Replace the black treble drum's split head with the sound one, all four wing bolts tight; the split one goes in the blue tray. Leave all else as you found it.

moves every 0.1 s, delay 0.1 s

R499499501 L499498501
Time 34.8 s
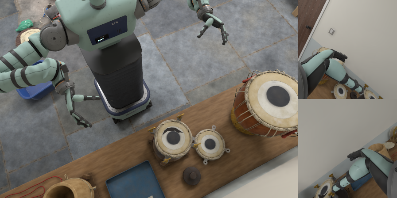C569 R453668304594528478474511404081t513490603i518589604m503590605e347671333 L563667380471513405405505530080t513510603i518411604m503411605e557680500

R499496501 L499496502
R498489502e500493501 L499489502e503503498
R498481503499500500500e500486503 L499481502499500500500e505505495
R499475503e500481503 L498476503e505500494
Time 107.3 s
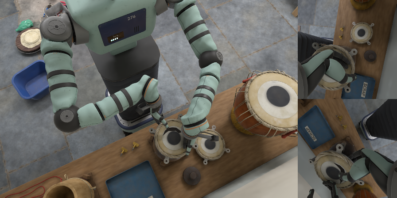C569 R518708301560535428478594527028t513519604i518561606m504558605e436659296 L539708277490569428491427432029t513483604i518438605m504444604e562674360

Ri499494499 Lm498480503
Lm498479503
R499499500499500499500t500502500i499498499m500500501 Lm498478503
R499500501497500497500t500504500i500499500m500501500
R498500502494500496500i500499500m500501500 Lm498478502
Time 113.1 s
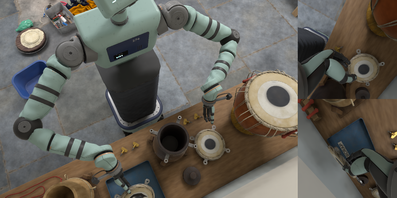C569 R481733237563515424490599512002t514542602i518556604m503556604e394678293 L577747318517550415511414451032t513483604i518438605m503438605e598703408

R499516501e499522495 L499517501e507512494
R500514502e499521495 L500515501e507511494
R500512501e499520495 L500513501e508509494
R499508501499500499500e498517495 L499509501e508506493
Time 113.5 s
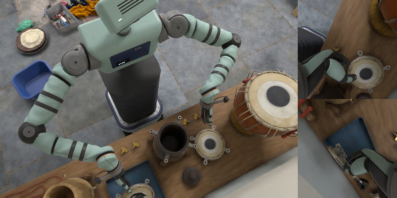C569 R481741237563515424490599512002t514542602i518556604m503556604e392688291 L577756317517550415511414451032t513483604i518438605m503438605e601709407

Re499510497 Le506500495
R499497501 L500498501
hold
hold
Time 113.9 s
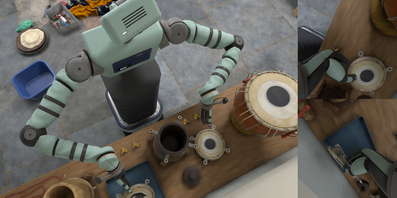C569 R481743237563514424491599511002t514542602i518556604m503556604e391692290 L577758317517550415510413451032t513483604i518438605m503438605e604709405

R500500501
hold
R501501499 L500501500
R502503499 L500502500
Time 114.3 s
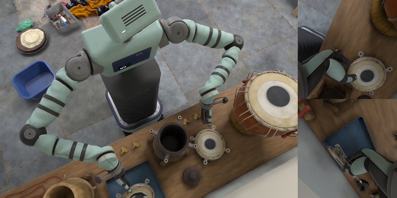C569 R481743237563514424491599511002t514542602i518556604m503556604e391692290 L577758318517550415511414451032t513483604i518438605m503438605e604709405

R503506497500498500500 L500504500
R503509494500497500500 L500505499
R504511493499497500500 L500507498500500499500
R504513494t500509495i499493498m501495498 L500509498
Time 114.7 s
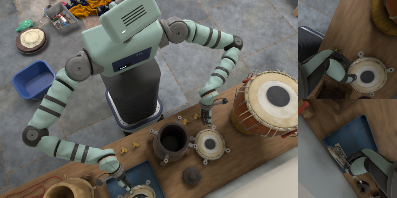C569 R482746235565515425491599511002t514542602i518556604m503556604e393694289 L577760317517550415511414451032t513483604i518438605m503438605e603710405

R502513496500499500500 L500510499
R501511499501499500500 L501511499
R499510502501499501500 L501511499
R497510504501500502500 L500510499
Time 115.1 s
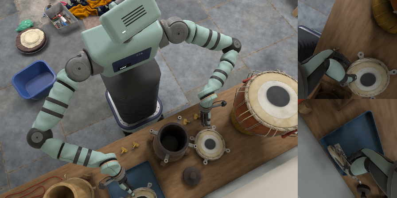C569 R484753233567515427490599511002t513542601i517556604m504556604e395697288 L577765316517550415510414451032t513483604i518438605m503438605e602713404

R496510505502500502500 L500509499
R496511506503500503500 L500508499
R496511506504500503500 L500507499
R496511506504500503500 L500506500
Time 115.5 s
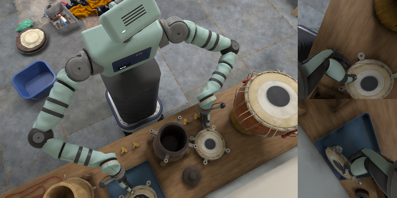C569 R482758235566519428487598514001t513542601i517556604m504554604e396698288 L578769315517550415510414451032t513483604i518438605m503438605e601716404

R496510506503500503500 L499504500
R496508506503500503500 L499503501
R497505505 L500502501
R498502503501500501500
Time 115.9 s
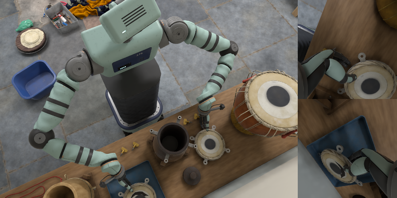C569 R481763237566526429483597519000t513542601i517556604m504554603e396699288 L578772314517550415510414451032t513483604i518438605m503438605e601718403

R499501502501500501500
L500499501
hold
hold
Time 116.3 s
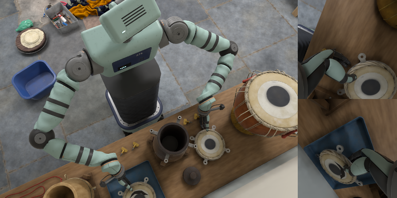C569 R480764238565527429482596520000t513542601i517556604m504554603e396699288 L578773314517550415510414451032t513483604i518438605m503438605e601718403

R500500501504500503500t501507498i500493499m500498500 L500499500
R500501501507500506500t500503499i500497500m500499500
R500501501507500507500t500500499i500499500m500500499 L500498499
R500502501507500507500t500499499i500500499m500501499 L500498499
